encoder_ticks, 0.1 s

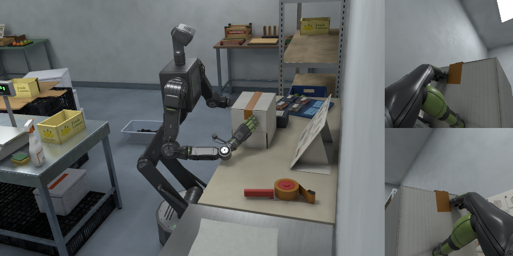R joints -10 16 -1 100 140 -53 -74, 401 -113 950, 28 96 -6, 56 -11 82, 96, tips 14 -13 122, 21 106 124, 3 109 124, -12 107 121, -28 104 102. L joints 13 25 -1 70 143 -81 -62, 446 192 951, -5 -100 -6, -56 8 -82, 96, tips 14 13 123, 21 -106 124, 3 -108 124, -12 -107 121, -28 -104 103. Torso joints 436. Base. Camera 603 -2005 1845, -24 87 -42, 97 22 -9
1933,2233,2033,3190,3645,1449,1209,96,14,-13,122,21,106,124,3,109,124,-12,107,121,-28,104,102,2191,2329,2031,2849,3672,1121,1343,96,14,13,123,21,-106,124,3,-108,124,-12,-107,121,-28,-104,103,436,0,0,2048

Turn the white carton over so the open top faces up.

1939,2233,2020,3192,3635,1453,1211,96,15,-12,123,21,106,124,4,105,126,-12,107,121,-28,104,102,2194,2325,2022,2852,3665,1120,1343,96,15,12,123,21,-106,124,4,-106,125,-12,-107,121,-28,-104,103,436,0,0,2048
